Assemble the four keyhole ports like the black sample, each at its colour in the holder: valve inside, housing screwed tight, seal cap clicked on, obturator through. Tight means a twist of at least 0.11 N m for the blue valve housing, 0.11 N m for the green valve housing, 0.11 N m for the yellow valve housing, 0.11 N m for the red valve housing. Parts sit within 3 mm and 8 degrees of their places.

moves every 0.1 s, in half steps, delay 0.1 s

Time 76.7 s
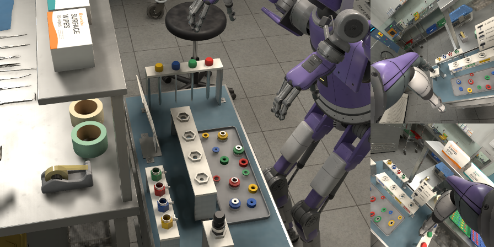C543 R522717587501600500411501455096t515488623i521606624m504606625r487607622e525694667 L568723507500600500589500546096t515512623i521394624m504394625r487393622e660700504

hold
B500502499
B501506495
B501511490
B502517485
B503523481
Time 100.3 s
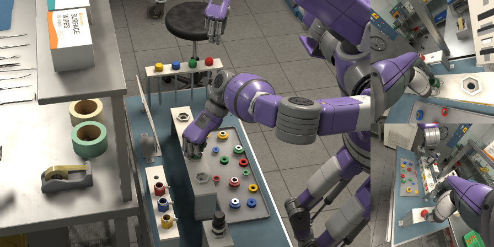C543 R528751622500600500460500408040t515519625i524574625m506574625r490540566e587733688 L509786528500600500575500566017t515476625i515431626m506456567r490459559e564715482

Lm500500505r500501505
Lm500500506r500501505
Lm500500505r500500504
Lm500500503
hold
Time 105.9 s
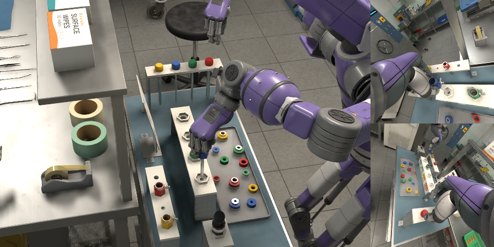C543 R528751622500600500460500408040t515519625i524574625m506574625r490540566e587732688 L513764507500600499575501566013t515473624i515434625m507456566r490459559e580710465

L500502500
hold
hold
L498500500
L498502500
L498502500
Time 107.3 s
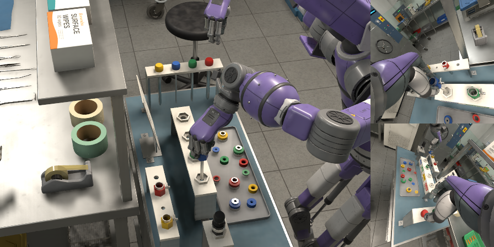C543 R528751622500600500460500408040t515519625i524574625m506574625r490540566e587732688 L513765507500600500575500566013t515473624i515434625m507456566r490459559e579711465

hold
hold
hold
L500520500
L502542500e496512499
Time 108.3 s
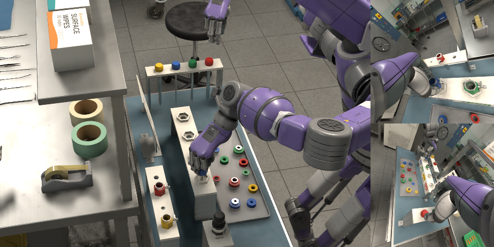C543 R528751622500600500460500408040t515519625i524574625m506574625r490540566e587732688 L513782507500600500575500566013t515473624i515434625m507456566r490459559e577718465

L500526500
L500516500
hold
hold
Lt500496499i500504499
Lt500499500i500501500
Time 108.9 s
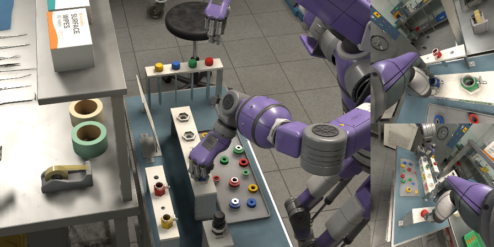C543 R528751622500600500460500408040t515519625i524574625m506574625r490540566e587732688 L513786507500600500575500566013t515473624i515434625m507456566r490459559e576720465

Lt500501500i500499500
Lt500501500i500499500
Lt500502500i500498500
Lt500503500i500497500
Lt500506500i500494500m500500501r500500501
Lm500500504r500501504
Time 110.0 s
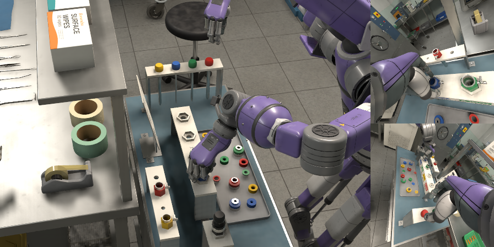C543 R528751622500600500460500408040t515519625i524574625m506574625r490540566e587732688 L513785507500600500575500566025t515480624i515426626m507456573r490460565e576719465

L481454492500530500500e522478485
L462454489500558500500e537486471
L450474484502580500500e538506465
L443496481502590500500m500500501e532520468
L443512479500588500500
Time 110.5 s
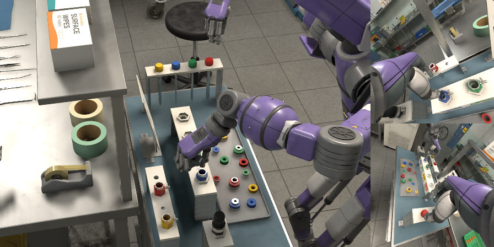C543 R528751622500600500460500408040t515519625i524574625m506574625r490540566e587733688 L503777504501600500599499517025t515481624i515426626m507457574r490460566e584718459

L447514482500582502500
L452516484502576502500
L452514484502574502500
L452514486500572502500
L456524487500570502500e450560536
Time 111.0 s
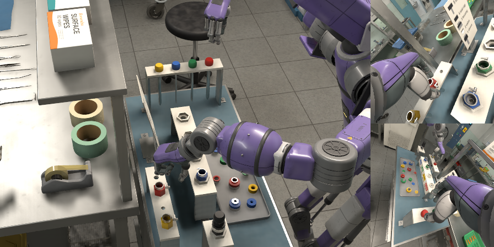C543 R528751622500600500460500408040t515519625i524574625m506574625r490540566e587733688 L490780499500600500586500450025t515481624i515426626m507457574r490460566e579729460

L460536487500564500500
L475542491500544500500
L490536497
L500520498498504502500
L502508498
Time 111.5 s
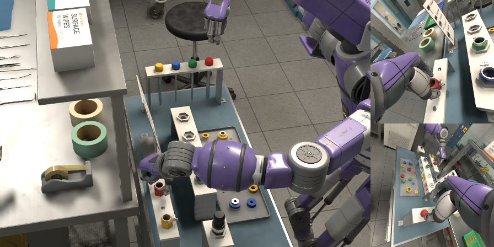C543 R528751622500600500460500408040t515519625i524574625m506574625r490540566e587732688 L484789498500600500566500425025t515481624i515426626m507457574r490460566e570739468

L500502498
hold
Lt500498500i500502500
Lt500495500i500506500
hold
Lt500496500i500506500
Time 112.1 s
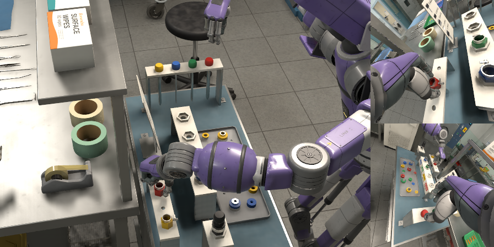C543 R528751622500600500460500408040t515519625i524574625m506574625r490540566e587732688 L484789498500600500566500425020t515478624i515429626m507457574r490460566e571739468

Lt500496500i500506500
Lt500496500i500506500
Lt500496500i500506500
Lt500498500i500504499m500500499
L500498500t501495499i501507498m500500497r500500498
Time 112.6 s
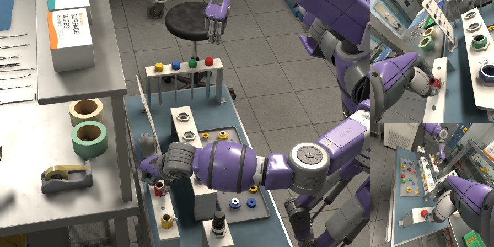C543 R528751622500600500460500408040t515519625i524574625m506574625r490540566e587732688 L484789498500600500566500425014t515475625i515435626m507457574r490460566e571739468

L500482500i501506498r500500497
L500458500t500491498i501508498m500500497
L500432500m500500497r500500497
L500416500t500492498m500500497r500500497
L500408502e495452509
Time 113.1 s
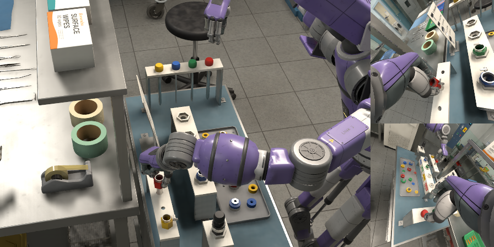C543 R528751622500600500460500408040t515519625i524574625m506574625r490540566e587732688 L484776498500600500566500425013t515474624i515436626m507456570r490460562e570733468

L500406504500498500500m500500497r500499498e501450508
L506426532500480500500e510454497
L514448567500458500500
L522468594500442500500
L525486604500434500500
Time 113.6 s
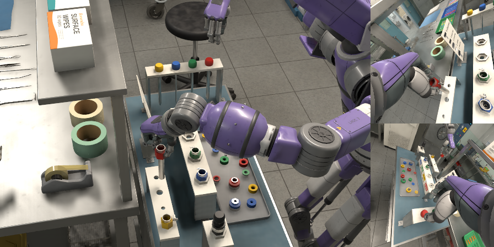C543 R528751622500600500460500408040t515519625i524574625m506574625r490540566e587732688 L487759509500600499583500444013t515474624i515436626m507456567r490459560e573721467

L526492612502432500500
L524492612502430500500e483432555
L524492612502428500500
L523492608500430500500
L526492612500430500500
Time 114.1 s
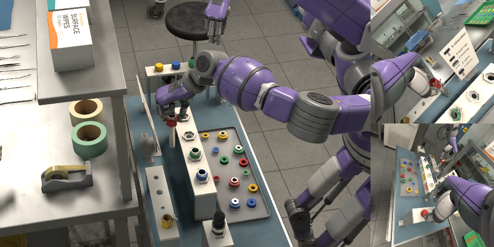C543 R528751622500600500460500408040t515519625i524574625m506574625r490540566e587733688 L493757539500600499600500504013t515474624i515436626m507456567r490459560e568705483

L524494610502430500500e464460629
L524492612502430500500e469470643
L523492608500432500500e474492646
L521514588500444500500e472528614
L513536559500464502500e470552570
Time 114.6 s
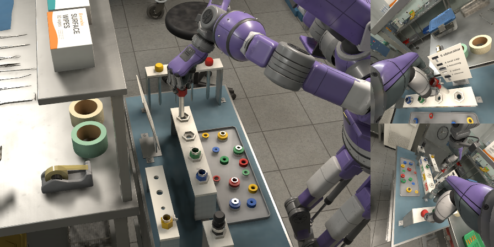C543 R528751622500600500460500408040t515519625i524574625m506574625r490540566e587733688 L500757566500600500580500560013t515474624i515436626m507456567r490459560e560701517

L505544528500480500500e476554531
L501534508e481546506
L500520500
L500508500
L500502500
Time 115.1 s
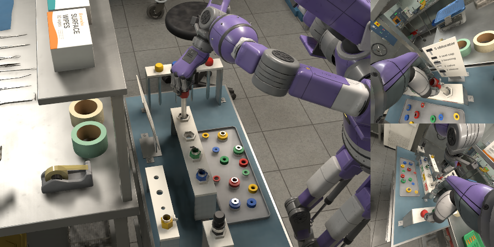C543 R528751622500600500460500408040t515519625i524574625m506574625r490540566e587732688 L500764570500600500575500566013t515474624i515436626m507456567r490459560e556711521

hold
hold
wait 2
L498500500
L498500498e496510497
hold
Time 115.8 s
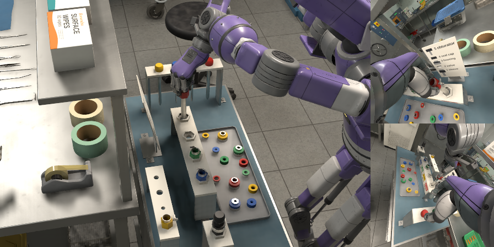C543 R528751622500600500460500408040t515519625i524574625m506574625r490540566e587732688 L500764570500600500575500566013t515474624i515436626m507456567r490459560e556711521

hold
hold
hold
hold
L498506500
L498510500e494520499
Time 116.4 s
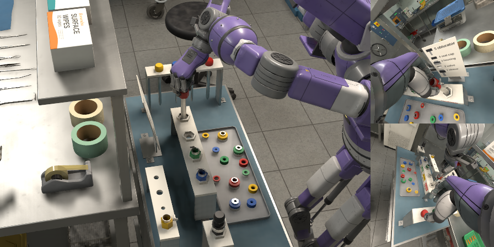C543 R528751622500600500460500408040t515519625i524574625m506574625r490540566e587733688 L500764570500600500575500566013t515474624i515436626m507456567r490459560e555712520

L500510502e493524495
L500510500e496516497
Le498506500
hold
hold
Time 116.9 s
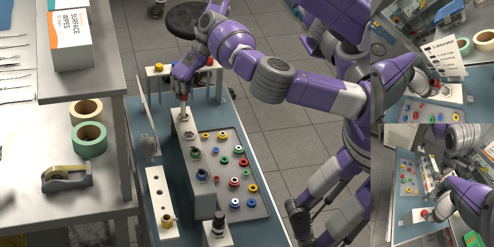C543 R528751622500600500460500408040t515519625i524574625m506574625r490540566e587732688 L500766570500600500575500566013t515474624i515436626m507456567r490459560e554716520

hold
L502520500
L502542500
L500560500e489550493
L500564500e489556493
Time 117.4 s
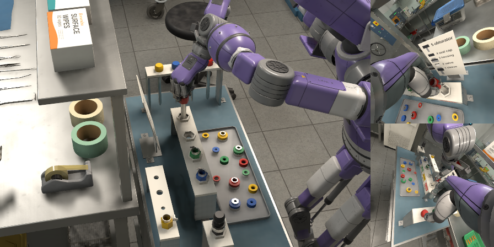C543 R528751622500600500460500408040t515519625i524574625m506574625r490540566e587732688 L500772570500600500575500566013t515474624i515436626m507456567r490459560e553721519

L502560500
L502548500
L500536500e498532496
L500526500e498534496
L500514500
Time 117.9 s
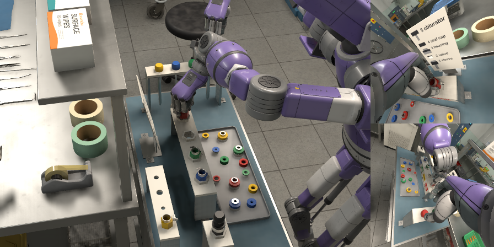C543 R528751622500600500460500408040t515519625i524574625m506574625r490540566e587732688 L500785570500600500575500566013t515474624i515435626m507456567r490459560e551731519

hold
hold
Lt501494499i501506499r500499499
Lt500498500i500502500r500500499
Lt500501500i500499500r500501500
L500502500t500501500i500499500r500501501
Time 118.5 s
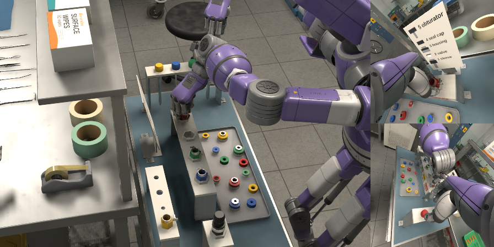C543 R528751622500600500460500408040t515519625i524574625m506574625r490540566e587733688 L500786570500600500575500566015t515475625i515435626m507456567r490459559e551732519

Lt500502500i500498500r500500501
Lt500502500i500497500
Lt500506500i500492500m500500501r500500501
Li500490499m500500502r500501503
Lt500503500m500499504r500501504
Li500498500m499500506r500500504
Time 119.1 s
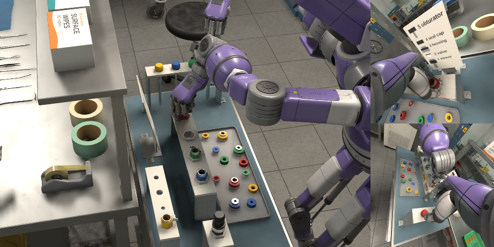C543 R528751622500600500460500408040t515519625i524574625m506574625r490540566e587733688 L500787570500600500575500566026t515481624i515425625m507456569r490460563e551732519

L500496500r500500503
L500480500
L499460494500504500500i500501500
L497446472500514500500m500500501r500500501
L493446446500524500500
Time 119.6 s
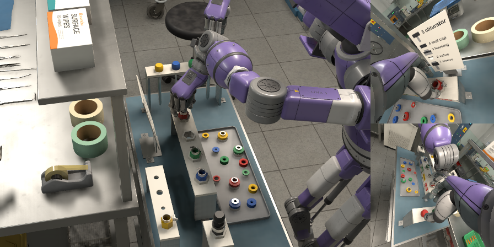C543 R528751622500600500460500408040t515519625i524574625m506574625r490540566e587733688 L500780567500600500578500563025t515481624i515425626m506457573r490460566e552728515

L492466418500534500500
L490490402502544500500e529492374
L489506397502548500500e539500372
L489508395500548500500e548508379
L489508399500546500500e553514393
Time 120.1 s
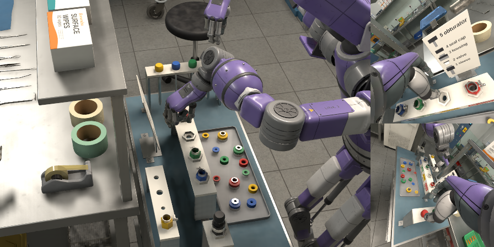C543 R528751622501600500460500408040t515519625i524574625m506574625r490540566e587733688 L497776543500600500596500529025t515481624i515425626m506457574r490460566e560727484

L489508399500546500500e558518402
L489508395500548500500e563518410
L489508397500548500500e563518424
L489506395500548500500e557516439
L489508395500548500500
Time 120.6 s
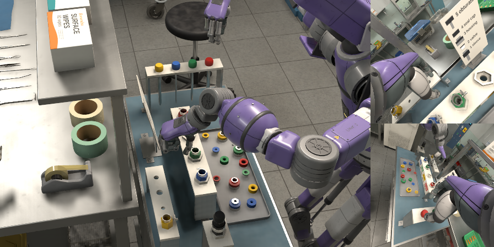C543 R528751622500600500460500408040t515519625i524574625m506574625r490540566e587732688 L494778515500600500599500486025t515481624i515425626m506457574r490460566e576731462

L489510397500546500500
L487508397500548500500
L487508399500548500500
L489508399498548500500
L489510399498548500500
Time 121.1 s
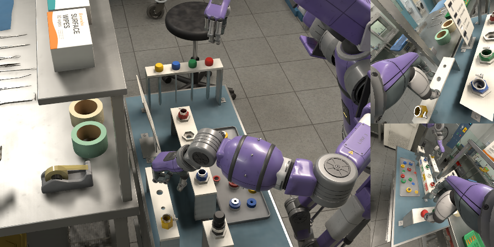C543 R528751622500600500460500408040t515519625i524574625m506574625r490540566e587733688 L491780488500600500584500446025t515481624i515425626m506457574r490460566e582737457

L488510403498546500500
L491510429498534500500
L494508454498522502500
L499506478
L501502492498504500500
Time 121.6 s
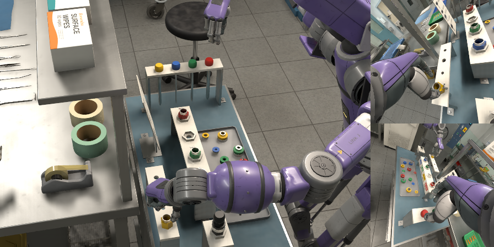C543 R528751622500600500460500408040t515519625i524574625m506574625r490540566e587733688 L490783471499600500567501425025t515481624i515425626m506457574r490460566e575740463

L500500498
hold
hold
L500514500
L500526500
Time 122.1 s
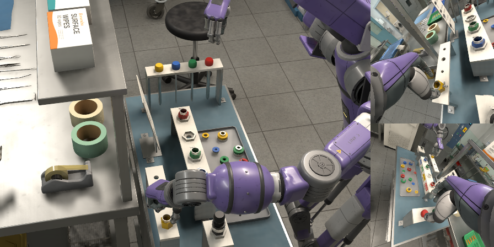C543 R528751622500600500460500408040t515519625i524574625m506574625r490540566e587732688 L490784471500600500566500425025t515481624i515425626m506457574r490460566e575740463

L500530500
L500526500
L502518500e500504498
Le500496498
hold
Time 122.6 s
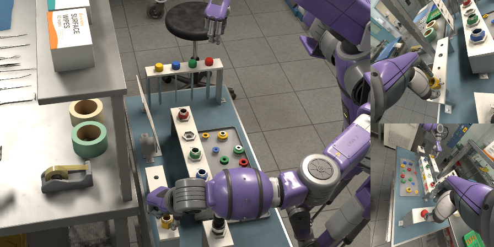C543 R528751622500600500460500408040t515519625i524574625m506574625r490540566e587732688 L490789471500600500566500425025t515481624i515425626m506457574r490460566e575742463

L500500500
Lt501497500i500504500
Lt501495500i500506500
hold
Lt500495500i500506500
Lt500496500i500506500
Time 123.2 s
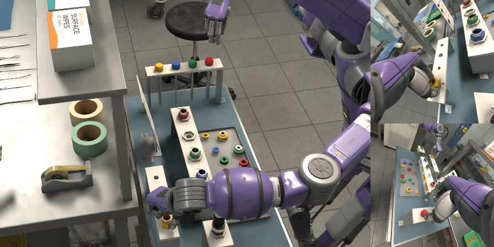C543 R528751622500600500460500408040t515519625i524574625m506574625r490540566e587732688 L490789471500600500566500425017t515476624i515431626m506457574r490460566e575742463

Lt500496500i500506500
Lt500495500i500507500
Lt500497499i500505499
L500496500t500494499i501507498m500500497r500500497
L500480500t500494498
L500456500t500490498i501508498m500500497r500500497
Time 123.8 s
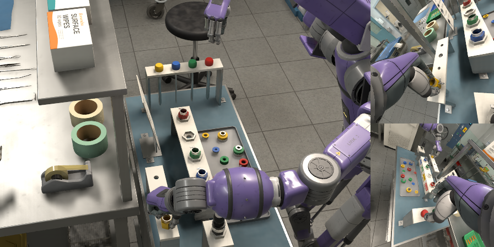C543 R528751622500600500460500408040t515519625i524574625m506574625r490540566e587732688 L490788471500600500566500425014t515475625i515435626m506456573r490460565e575741463

L500432500m500500497r500500497
L500418500
L500412500t501492498m500500497r500500497
L501412506500498498500
L504428532500482498500i501509498m500500497r500499498e517462488
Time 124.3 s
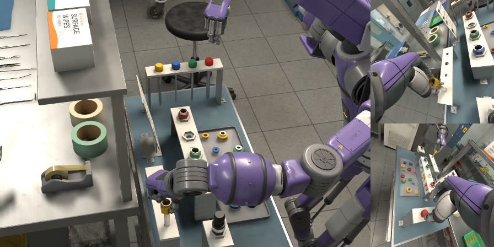C543 R528751622500600500460500408040t515519625i524574625m506574625r490540566e587732688 L490769471500600500566500425013t515474624i515435626m506456568r490460560e574732464

L509448559500464500500e540472465
L518470582500452500500e549480460
L520484600502444500500e541480471
L521496608502440500500
L521492608502438502500
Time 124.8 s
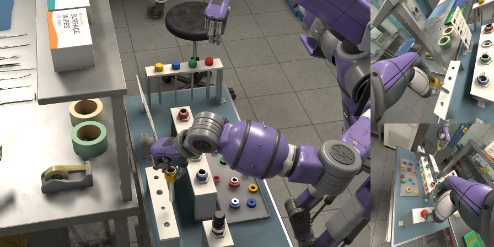C543 R528751622500600500460500408040t515519625i524574625m506574625r490540566e587732688 L493759490500600499590499455013t515474624i515435626m506456566r490459559e583725457

L521494608502438500500
L519492606502440500500
L519492608502438500500e454454554
L519494606502438500500
L521494606502438500500
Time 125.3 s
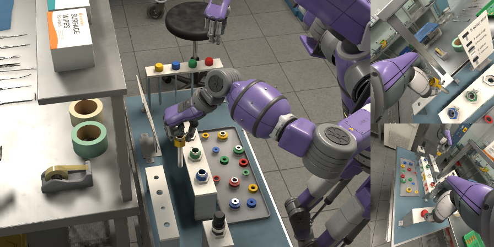C543 R528751622501600500460500408040t515519625i524574625m506574625r490540566e587733688 L499757518500600500599500510013t515474624i515435626m506456566r490459559e574715468

L519492604500440500500
L519492606500438500500
L519498602500440500500e450474619
L513520573500458500500e465494589
L509540543500474500500e476512553
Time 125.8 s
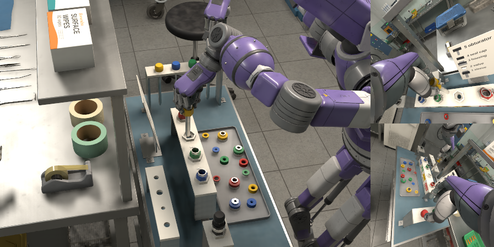C543 R528751622500600500460500408040t515519625i524574625m506574625r490540566e587732688 L504756546500600500580500560013t515474624i515435626m506456566r490459559e560709496

L504544518e485518524
L500530504
L500516500
hold
L500500500
